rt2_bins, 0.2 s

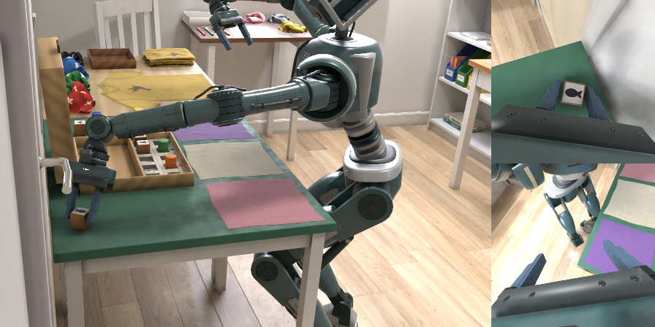R 389 -245 1009, -60 29 -74, 42 91 1, 110. L 536 687 793, 3 54 -84, 100 -4 1, 46. Base. Camera -80 1869 1525, 18 -90 -41, -97 -22 6

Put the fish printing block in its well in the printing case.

0 128 128 128 128 128 128 0 128 128 128 128 128 128 156 128 128 128
